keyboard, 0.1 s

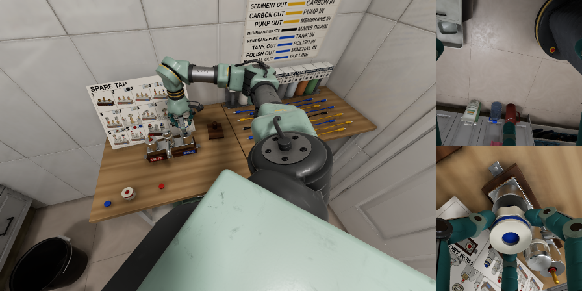R -149 497 518, 1 100 -2, -74 0 -67, 37, tips 0 -26 145, 24 14 146, -22 14 145. L -476 313 -229, 0 100 0, 54 0 84, 142, tips 0 82 147, 71 -41 147, -71 -41 147. Base. Head -57 50. Camera 650, 0 77 63, 100 0 0

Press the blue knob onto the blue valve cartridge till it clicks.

R> f2 x15
